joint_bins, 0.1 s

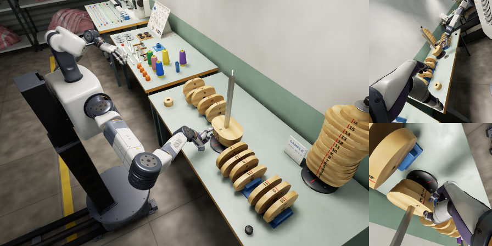R joints 99 98 -127 124 -152 28 64, 495 -435 140, 100 2 -4, -4 8 -100, 16, tips 15 26 124, 15 69 126, 6 44 66, -10 42 58, -22 40 52. L joints 6 69 26 130 121 -78 -26, 355 251 334, 12 -32 -94, -32 88 -34, 96, tips 15 12 123, 21 -106 124, 4 -106 125, -13 -107 122, -28 -104 102. Torso joints 594. Base. Camera -110 -998 998, 44 58 -69, 76 -65 -6

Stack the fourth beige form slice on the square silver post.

128 127 134 129 145 137 128 41 128 128 128 128 128 128 128 128 130 128 129 130 128 128 128 128 128 128 128 128 128 128 255 128 128 128 128 128 128 128 128 128 128 128 128 128 128 128 128 128 128 128
